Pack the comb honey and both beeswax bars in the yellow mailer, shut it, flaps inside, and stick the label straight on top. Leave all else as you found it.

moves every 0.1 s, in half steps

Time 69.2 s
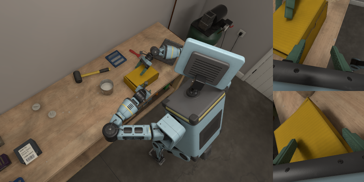C560 R528822479444566450466536587110e636787501 L542814434531564570582520446062e483778333

R490512495521476518500 L381490460495494516500
R492514495519480516500 L379492460495494518500
R494514498513488509500 L381492456495492518500
R496512500 L384492451495492518500
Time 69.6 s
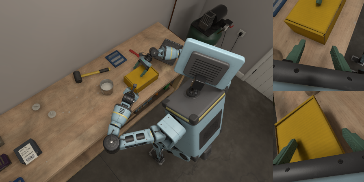C560 R527823478444566450453524585110e634789500 L517812425519569569581528449062e486774314

R500512502504498500500 L389494439495494518500
R500510502 L395496427495494518500
R500490504 L406498416495492518500
R501464510506498502500 L413498411495492518500
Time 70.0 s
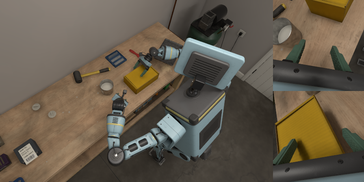C560 R527822478445567450452524584110e634788500 L495811409506573568580537452062e493773296

R507440543517484511500 L419500403495494518500
R516436578529468516500 L424500400495494518500
R522442602536460521500 L426500398495492518500
R523450610538456525500 L426500400495492518500
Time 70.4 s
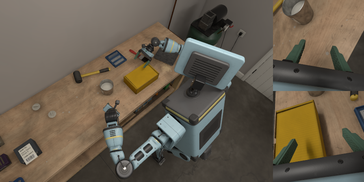C560 R530809496447570452432499573110e633782500 L478811387493576565576546455062e505772280

R523454612538454525500 L426500400495494516500
R520456606538456523500 L424498398495494516500e552512452
R515466585533464519500 L424500396497492518500e552520458
R511476559523474514500 L426500398497492518500e545512467
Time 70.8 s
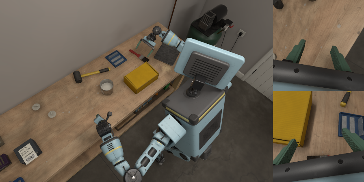C560 R535800516450574455416472547110e625774498 L461810365480575563572554457062e516773269

R506486531511486507500 L426500398495494516500e538504473
R501498512504496502500 L426500400495494516500e530504480
L426498400495492518500e523504486
L424498398495492518500e521506488
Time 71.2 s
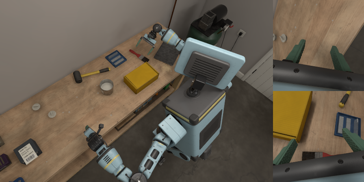C560 R535799519450574455415469542110e622771496 L445810344468574559567561459062e523774265

L424498396495492518500e513508493
L426498398495492518500e510508495
L426498400495492518500e500504500
R500502500 L426498398495494518500e494506504
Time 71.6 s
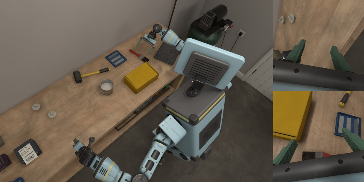C560 R535799519450574455415469542110e622771496 L429809322456571554561568460062e525776264

L426496400497494518500e487506507
L426498398497492516500e479508512
L428498402495492516500e475506516
L431498406495494516500e468504522
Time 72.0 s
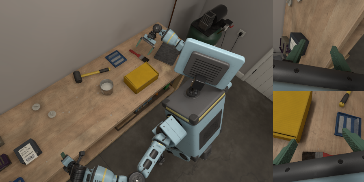C560 R535799519450574455415469542110e622771496 L413809300445567550554574460062e521777266

L444496425495494514500e470500520
L460498447497496510500e477500516
L480498474498498506500e487498509
Le498500502
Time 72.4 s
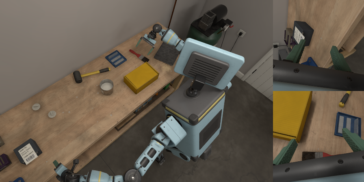C560 R535799519450574455415469542110e622771496 L406808291440564548550577460062e516777270

hold
hold
hold
B500503498
B499508495
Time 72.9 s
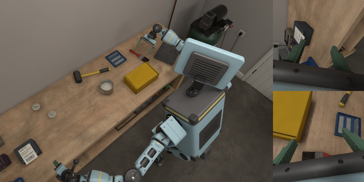C560 R535799519450574455415469543110e622771496 L405808291440564547550577460062e515777270

B497514492
B496520489
B496525487
B496529484
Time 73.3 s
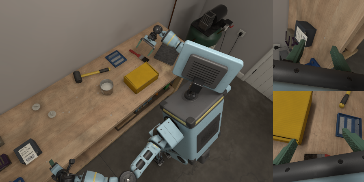C560 R535799515449574457417469545110e621771490 L398808291441564549549577458062e508777267

B495532482
B495535481
B495536480
B495536480
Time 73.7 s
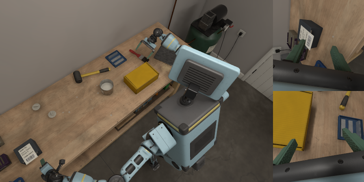C560 R534799508446574460419469550110e618772478 L385808292444564552547577456062e492777262

B495535480
B495534482
B495531483
B496527485
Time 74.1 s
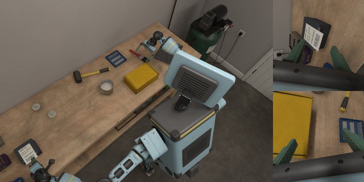C560 R532799502444574463422469554110e615772467 L371808294447564555544577453062e477777258

B497522487
B497517490
B498512493
B499506497
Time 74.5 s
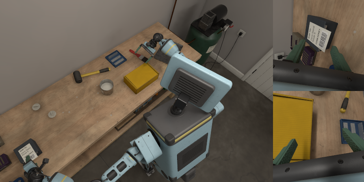C560 R531799498443574465424469557110e613772461 L364808296449564557543577452062e469777256

hold
hold
hold
hold
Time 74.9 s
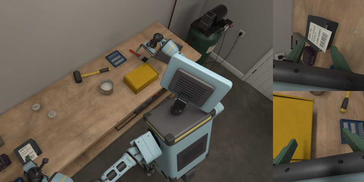C560 R532799498443574465424469557110e613771461 L364808297449564557543577452062e469777256

hold
hold
hold
L490516505
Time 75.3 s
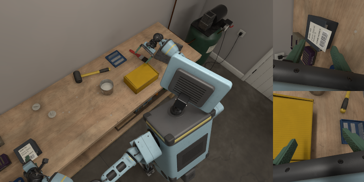C560 R531799498443574465424469557110e613771461 L364808296449564557543577452062e469777256

L477534512500498500500
L470542520
L470540522
L474532520
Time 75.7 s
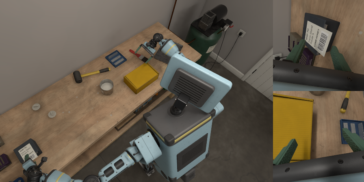C560 R531799498443574465424469557110e613771461 L358816300449564557543577452062e464777262

L481522517
L489512511
hold
hold
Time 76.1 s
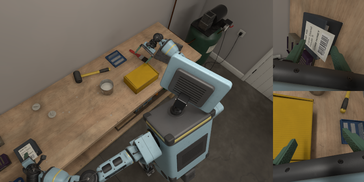C560 R531799498443574465424469557110e613771461 L356819302448564557543577452062e461776266

hold
L500500498500500500460
L500500500500500500460
L500500500500500500460
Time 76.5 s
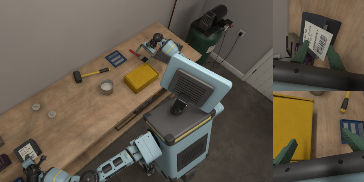C560 R531799498443574465424469557110e613771461 L356820301449565556544576452038e461776266

L498498504502500500460
L493500507502500502470
hold
hold
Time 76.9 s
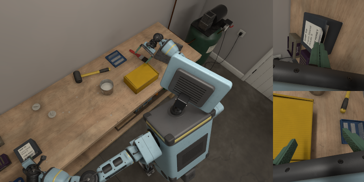C560 R531799498443574465424469557110e613771461 L356819302448564557543577453000e461776266

hold
L498494502
L500472504498500498500
L513452515
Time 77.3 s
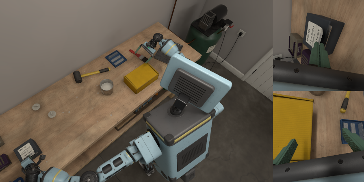C560 R531799498443574465424469557110e613772461 L356815303449564557543577452000e461776266

L535444533
L558448551
L573458568e542508449
L582468577e539508459
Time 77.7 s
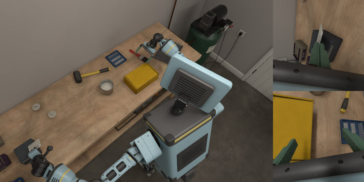C560 R531799498443574465424469557110e613771461 L369805315448564556543577452000e468776257

L586470583e535500467
L589472585e524494476
L591472588e517494483
L591474590e509492493
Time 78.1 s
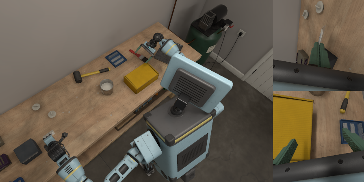C560 R531799498443574465424468557110e613771460 L389799333448564557543577452000e474776251

L593484590e500494500
L593488590e494496506
L593488590e487492511
L593500590e476496522
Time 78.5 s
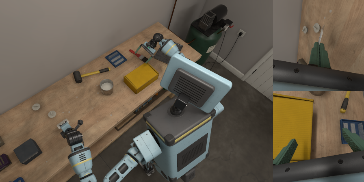C560 R531799498443574465424469557110e613772461 L409797351449565557543576452000e473774252

L593500590e467498531
L591498590502500500500e461494541
L593500590e454490552
L593502590500502500500e446492568
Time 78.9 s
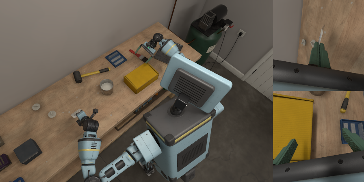C560 R531799498443574465424469557110e613771461 L429797370449564557543577452000e465773261

L593500590
L593498590
L595498590
L595500590e449486632
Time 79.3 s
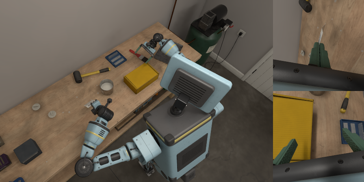C560 R531799498443574465424469557110e613772461 L450797389449564557542577452000e452772282

L593500590e461480641
L593498590
L593500588
L595502588e504488655
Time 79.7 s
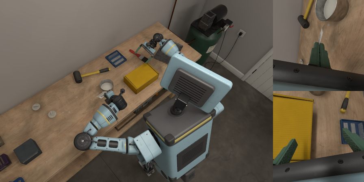C560 R531799498443574465424469557110e613771461 L470797408449564557543576452000e447768315

L595500590502502500500e522486652
L595498590e536488647
L595498588e547492638
L595500588e560492631
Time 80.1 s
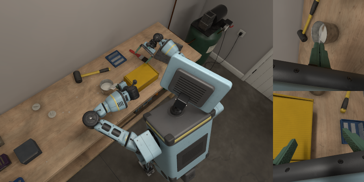C560 R531799498443574465424469557110e613772461 L490797427449564558542577452000e454766347

L595500590e567486618
L593500588e576470604
L595498588e583470595
L595500588e589482587
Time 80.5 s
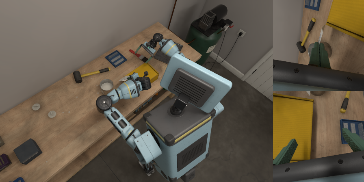C560 R531799498443574465424469557110e613771461 L511797446449564557542577452000e471761370

L593500588e594494580
L591498588e599504572
L591500586e601506562
L584500579
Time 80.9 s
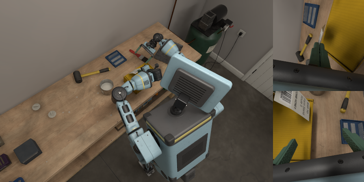C560 R531799498443574465424469557110e613771461 L531797464449564557542577452000e493761387

L565500561
L543500540
L518498520
hold
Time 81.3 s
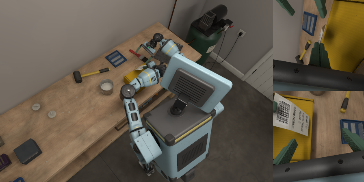C560 R531799498443574465424469557110e613771461 L539797471449564557542577452000e506761392

hold
hold
L502510496500502498500
R498500500500502500500 L505520490
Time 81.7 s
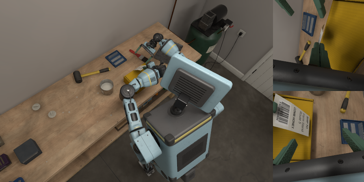C560 R531799498443574465424469557110e613771461 L539798471450564558542576451000e505761392

R491500493 L503524488500502500500
R483500485 L505522488500502500500
R470500474 L511528485
R459502467 L520534478
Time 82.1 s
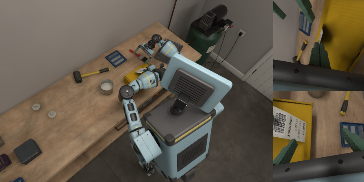C560 R526799494443574465424469557110e613772461 L541804468451564559542577451000e504764392

R453510460 L520540478
R455518462 L518544481
R464534471 L511542487
R476546480 L509538493
